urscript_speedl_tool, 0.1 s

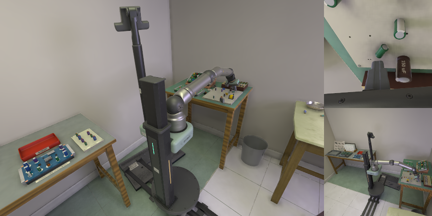R 686 579 1361, 48 85 21, -66 19 73, 0. Base. Camera 607, -4 47 88, 100 8 0

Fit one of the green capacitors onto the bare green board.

speedl(in_tool([0.003, 0.006, -0.054, 0.15, -0.24, 0.69]), a=5)
rq_move(254)
set_base([0.000, 0.000, 0.00])
